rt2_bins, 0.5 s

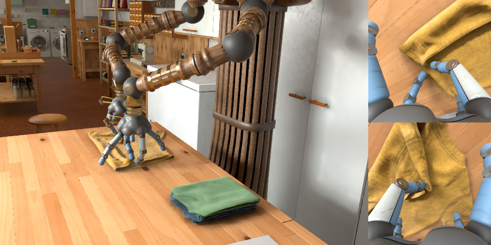R 576 -69 882, 0 0 -100, -100 9 0, 132, tips 0 -27 179, 140 0 161, 0 124 171, -140 0 161. L 663 248 884, 0 0 -100, 10 -99 0, 22, tips 0 17 179, 140 0 160, 0 -25 179, -138 0 161. Base. Camera 1242 1494 1440, -52 -80 -28, -84 54 3

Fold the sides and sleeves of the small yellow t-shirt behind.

0 109 125 128 128 128 128 82 128 128 128 128 128 128 128 128 128 128 128 128 115 131 153 128 128 128 226 128 128 128 128 128 128 128 128 128 128 128 128 128 128 128
